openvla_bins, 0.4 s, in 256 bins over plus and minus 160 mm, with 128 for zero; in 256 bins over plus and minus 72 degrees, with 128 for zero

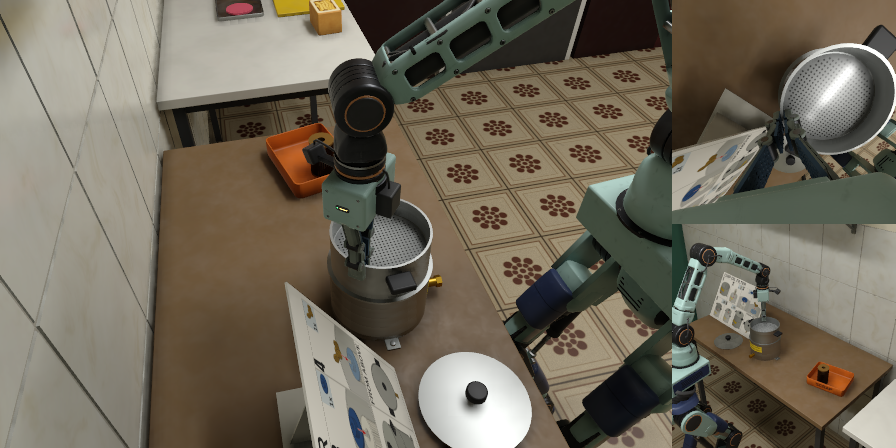R 35 61 771, 3 72 70, 47 -63 62, 3. Camera 761, -3 -72 -70

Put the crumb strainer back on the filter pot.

128 128 128 128 128 128 54
